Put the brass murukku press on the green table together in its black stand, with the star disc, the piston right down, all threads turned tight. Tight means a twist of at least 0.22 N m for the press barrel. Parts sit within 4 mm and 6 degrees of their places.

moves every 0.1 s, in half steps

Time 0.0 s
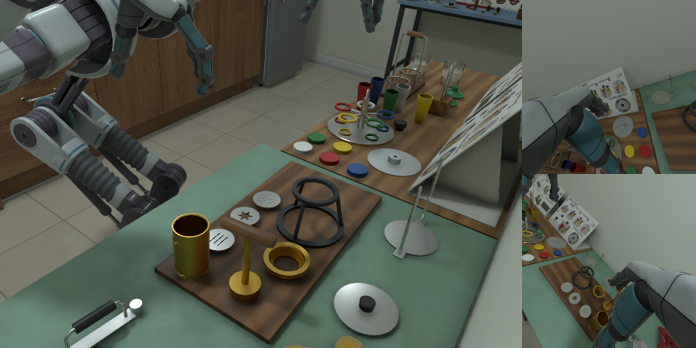C533 R464558403500600500597500475119t521486652i530630654m506630655e356577388 L544553487500600500403500525119t522514652i530370654m506370654e533522607

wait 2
Ri501500500m501500500
Ri503500500m502500500
Rm503500500
Ri503501500
hold
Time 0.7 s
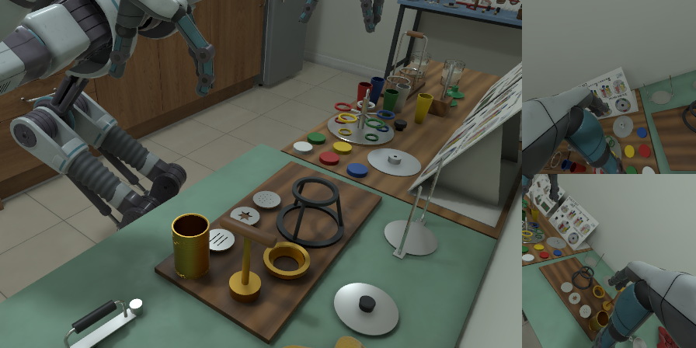C533 R464558403500600500597500475119t521486652i534630654m509630655e356577388 L544553487500600500403500525119t522514652i530370654m506370654e533522607

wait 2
R501502501i500499500
R506512503500502500500t500503501i500496501m500496500
R514526506500504500500t500507501i500493501m500493500
R527548510500508497500t500510501i500491501m500490500
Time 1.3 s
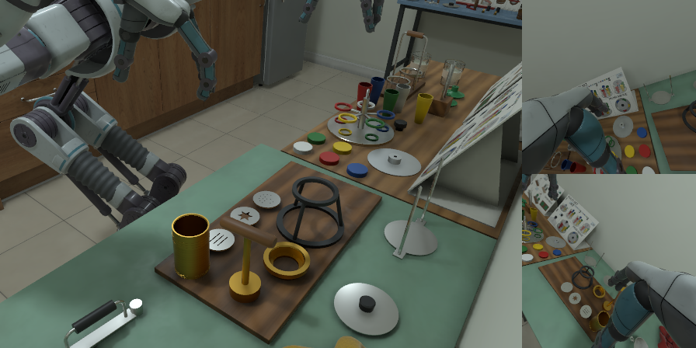C533 R466560404500600500597500474116t521489653i534626654m509627654e356578389 L543553487500600500403500525119t522514652i530370654m506370654e533522607

R540568514500512497500t500511500i500490500m500489500
R547584518500516497500t500504500m500496500
R550590521500516497500t500510501i500496500m500496500
R551592523499516496500t500503500i500499500m500499500
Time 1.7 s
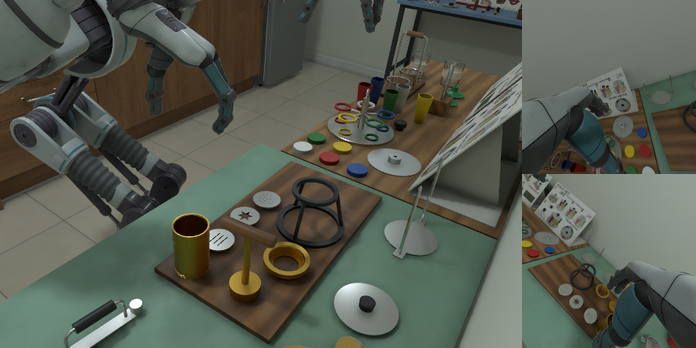C533 R475577407501600500593499464096t522500653i534616655m509618654e355579389 L544553487500600500403500525119t522514652i530370654m506370654e533522607

R552592521499516496500t500503500i500497500m500495500
R552592521499516496500t500512501i499492501m500493500e508486494
R550592521499516496500t499500500i500499500m500499500e516480493
R550594521499516499500t500502500i500499500m500498500
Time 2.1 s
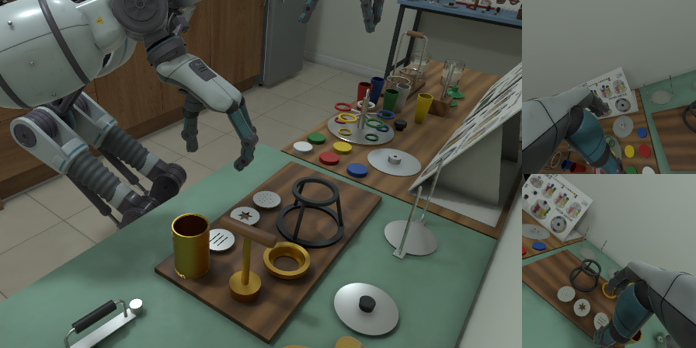C533 R486596412503600499588497453081t521509654i533610655m509612655e357576388 L544553487500600500403500525119t522514652i530370654m506370654e533522607

R548594520499516499500t500494499i500503499m500501500
R544590518499514499500
R535584516500514497500i500501500
R524570510500512497500
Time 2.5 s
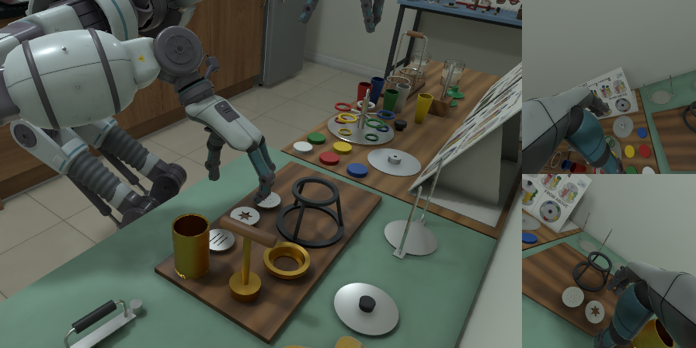C533 R495615416503600498583496444089t521503653i533613654m509613654e366573385 L544553487500600500403500525119t522514652i530370654m506370654e533522607

R514556506499508499500
R506538503
R501524501500502500500
R500512500
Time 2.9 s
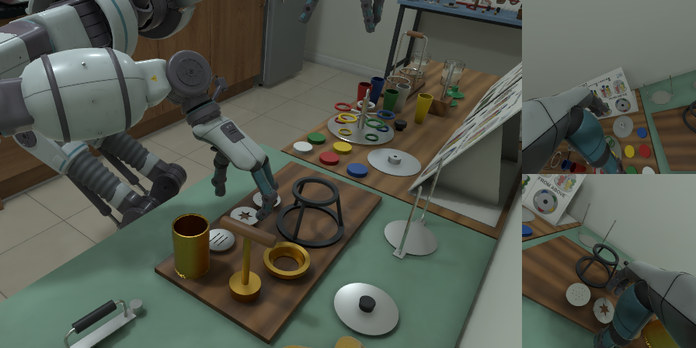C533 R497624416503600497580496441089t521503653i533613655m509613654e369572384 L544553487500600500403500525119t522514652i530370654m506370654e533522607

hold
hold
hold
R501502499
R503506497
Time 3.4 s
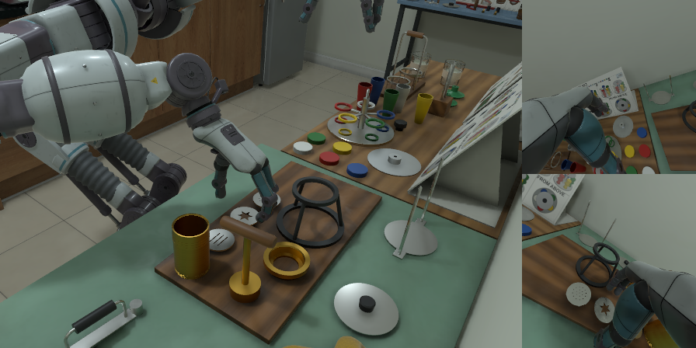C533 R497625416503600498580496440089t521503653i533613655m509613654e369572384 L544553487500600500403500525119t522514652i530370654m506370654e533522607

R503510497
R501510499
R501510499
R500512500
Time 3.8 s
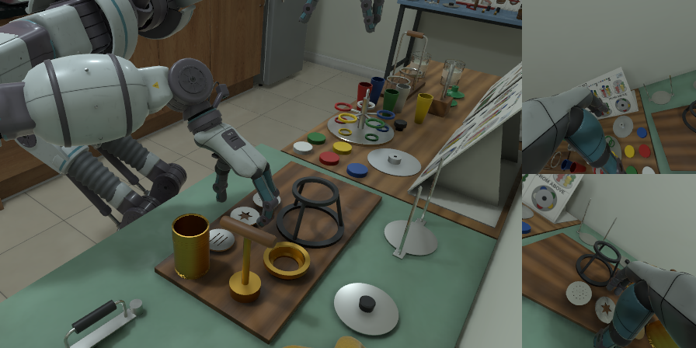C533 R498627416503600498580496440089t521503653i533613655m509613654e370572384 L544553487500600500403500525119t522514652i530370654m506370654e533522607

R500512500
R500512500
R500512500
R500512500
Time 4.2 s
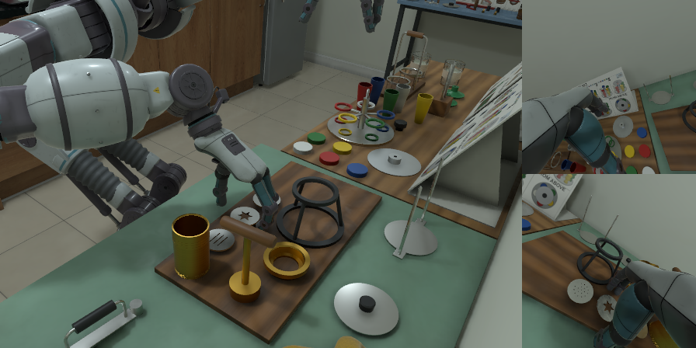C533 R498629416503600497580496440089t521503653i533613655m509613654e370573384 L544553487500600500403500525119t522514652i530370654m506370654e533522607

R500512500
R500512500
R500512500
R500500500
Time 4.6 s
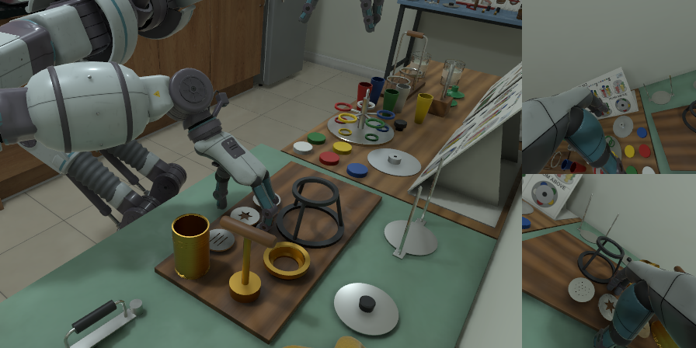C533 R498631416504600497580495440089t521503653i533613655m509613654e370573384 L543553488500600500403500525119t522514652i530370654m506370654e533522607

hold
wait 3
Rm501500500
Rt500502500i500499500m501498500
Rt500505500i500496500m500495500
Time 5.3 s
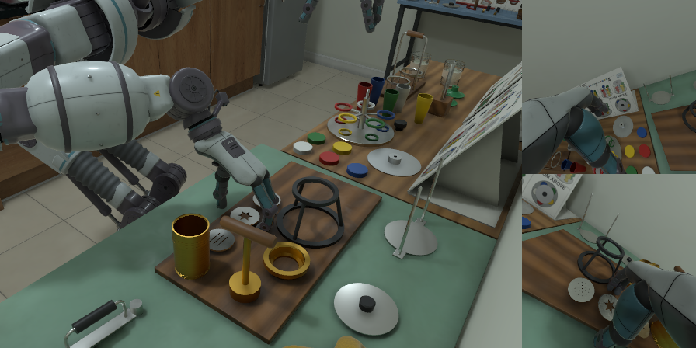C533 R498631416503600497580496440088t521504653i533612655m509612654e370573384 L544553487500600500403500525119t522514652i530370654m506370654e533522607

R499502499
Rt500505500i500496500m500495500
Rt500504500i500496500m500495500
Rt500504500i500496500m500495500
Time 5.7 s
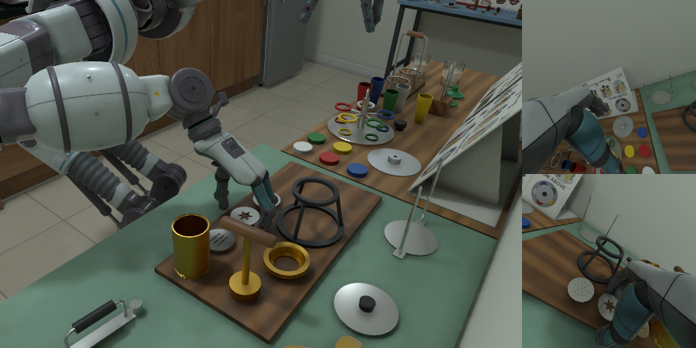C533 R498631416503600497580496441077t522510653i533607655m509607654e369573384 L543553487500600500403500525119t522514652i530370654m506370654e533522607

Rt500504500i500496500m500495500
Rt500504500i500496500m500495500
Rt500504500i500495500m500495500
Rt500504500i500495500m500495500
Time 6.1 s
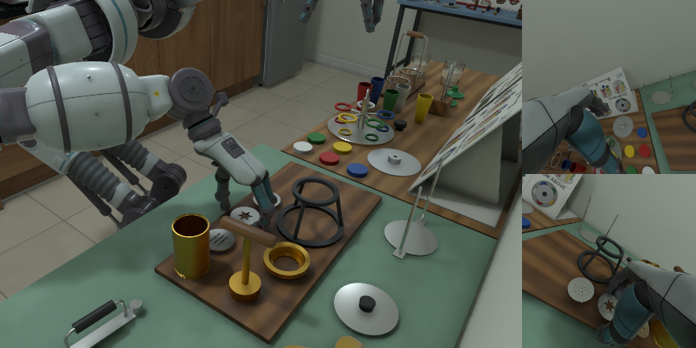C533 R498631416503600497580496441068t522514653i533602655m509603654e369573384 L543553488500600500403500525119t522514652i530370654m506370654e533522607

Rt500504500i500495500m500495500
Rt500504500i500495500m500495500
Rt500504500i500495500m500495500
Rt500504500i500495500m500495500
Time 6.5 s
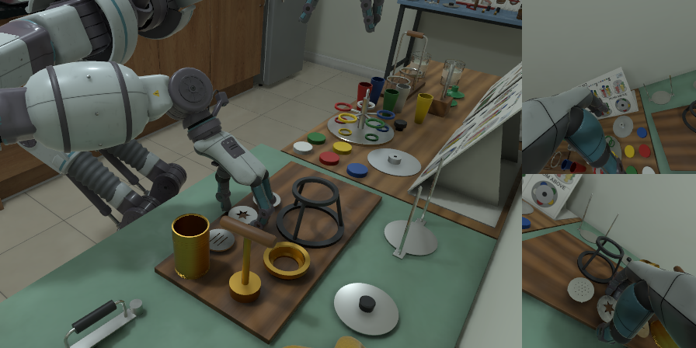C533 R498631416503600497580496440059t521517653i533597655m509597654e369573384 L543553488500600500403500525119t522514652i530370654m506370654e533522607

Rt500504500i500495500m500495500
Rt500504500i500494500m500495500
Rt500504500i500494500m500495500
Rt500499500i500494500m500501500
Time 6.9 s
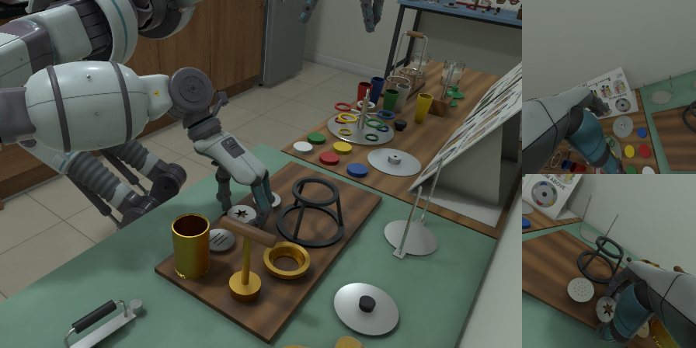C533 R498630416503600498580496440054t521518653i534592655m509592655e369573384 L543553488500600500403500525119t522514652i530370654m506370654e533522607

Rt500501500i500499500m500499500
Rt500506499i500498499m500498499
Rt501511499i500496499m500495499
Rt501514499i499494499m500494499
Rt501512499
Rt501513499i499493499m500493499
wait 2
R500502500
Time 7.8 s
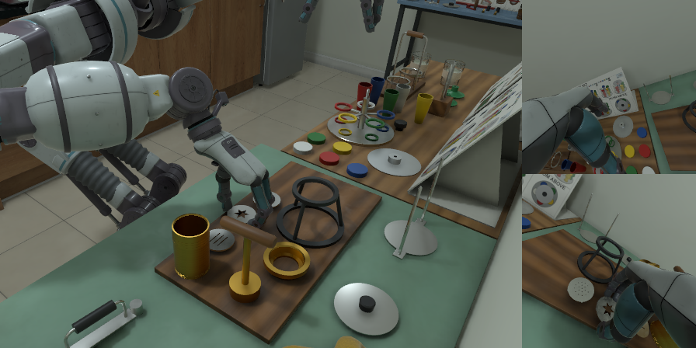C533 R498631416503600497580496441051t521520653i534591655m509592655e369573384 L543553488500600500403500525119t522514652i530370654m506370654e533522607

R500500500
R500494500
R501486499
R508472489
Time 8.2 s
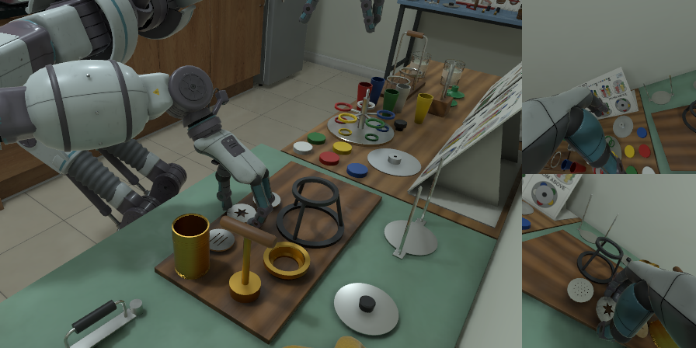C533 R498629416503600498580496440051t521520653i534591655m509592655e369573384 L544553487500600500403500525119t522514652i530370654m506370654e533522607

R518458476
R533452453500502500500
R544454434500504500500
R551460421
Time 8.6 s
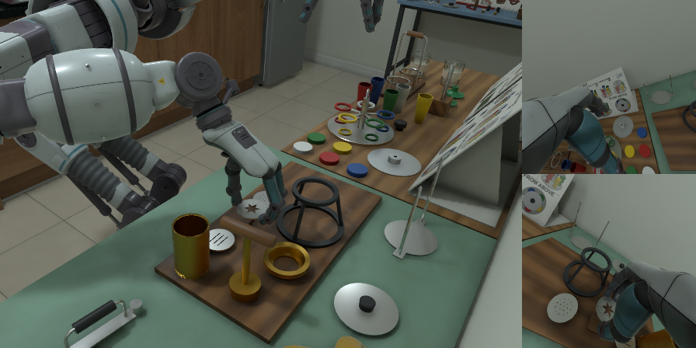C533 R504620406503600498579496439051t521520653i534591655m509592655e373571383 L543553488500600500403500525119t522514652i530370654m506370654e533522607

R554466418499502499500
R552474419499504499500
R548484426
R538502442
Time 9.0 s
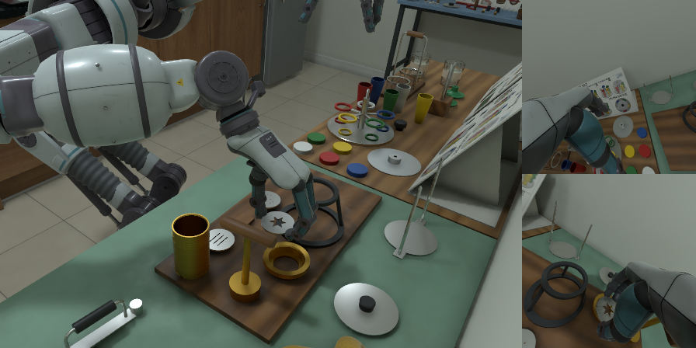C533 R515615390503600498578497438051t521520653i534591655m509592655e380568382 L544553487500600500403500525119t522514652i530370654m506370654e533522607

R527518459499502499500
R514528477
R504526493
R499516501
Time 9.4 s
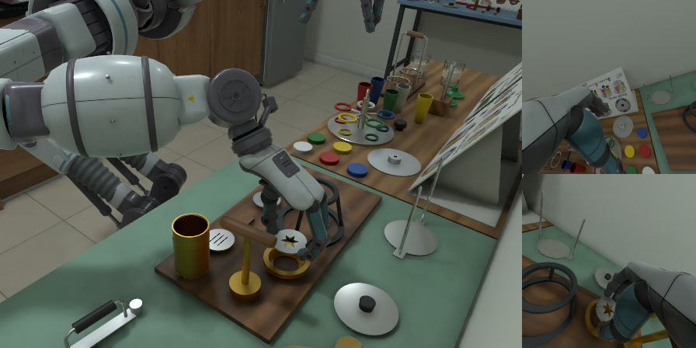C533 R519619384503600498578496437051t521520653i534591655m509592655e383567382 L544553487500600500403500525119t522514652i530370654m506370654e533522607

R499508501
hold
hold
hold
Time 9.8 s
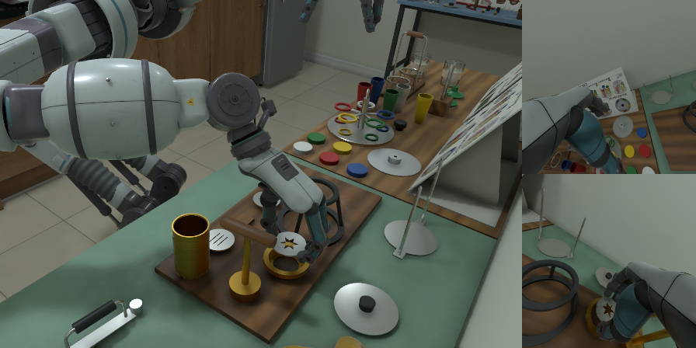C533 R519620384503600497578496437051t521520653i534591655m509592655e382567382 L544553487500600500403500525119t522514652i530370654m506370654e533522607

R499506499
R497512497
R497518497
R499516499
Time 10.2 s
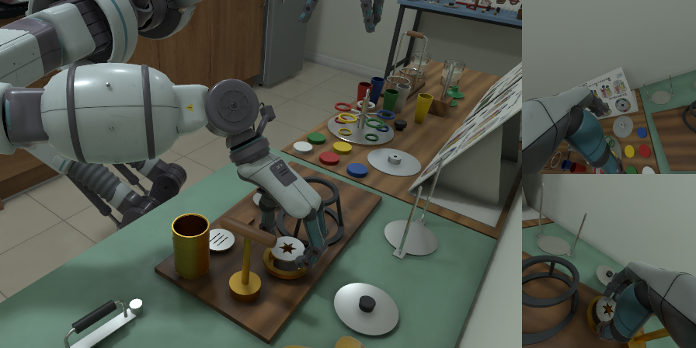C533 R518623384503600497578496437051t521520653i534591655m509592655e382568382 L544553487500600500403500525119t522514652i530370654m506370654e533522607

R500512500
R500506500
hold
R500500500
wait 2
Rt500506499i500497499m500497499
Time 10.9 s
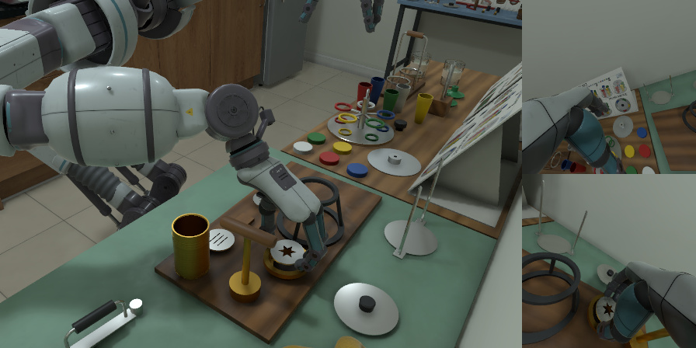C533 R518624384503600497578496437051t521520653i534591655m509592655e382568382 L544553487500600500403500525119t522514652i530370654m506370654e533522607

R500500500500502500500t499500500i500499500m500499500
Rt500499500i500501500m500501500
R500500500500502500500
R500500500500502500500t501500500i500502500m500501500
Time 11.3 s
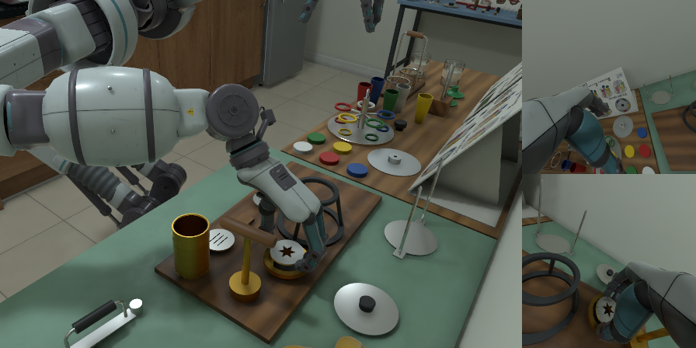C533 R518624384503600497577496436054t521518653i534592655m509593655e382568382 L544553487500600500403500525119t522514652i530370654m506370654e533522607

R501500501500504500500t500499500m500501500
Rt500495500i500505500m500506500
R500500503500502500500t500493500i500509500m500510500
R499500501500502500500t500492500i500511500m500511500
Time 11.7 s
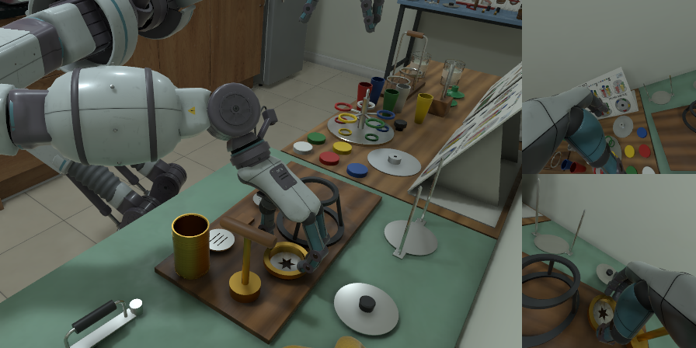C533 R518624384503600497576496435064t521514654i534598655m509599655e383568382 L544553487500600500403500525119t522514652i530370654m506370654e533522607

R499500501500502500500t500491500i500512500m500511500
R500504500501502501500t500490500i500511500m500511500
R501508499503500503500t500492500i500509500m500509500
R501514499504500504500t500496500
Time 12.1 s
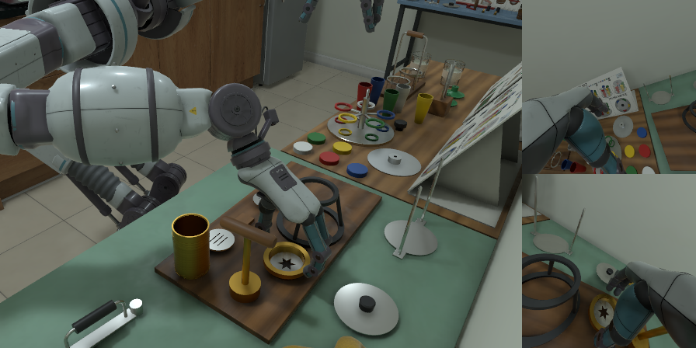C533 R518625384502600498575497434089t521503654i534612655m509612655e383567382 L543553487500600500403500525119t522514652i530370654m506370654e533522607

R500518500504500504500
R500516500
R500510500
R500506500
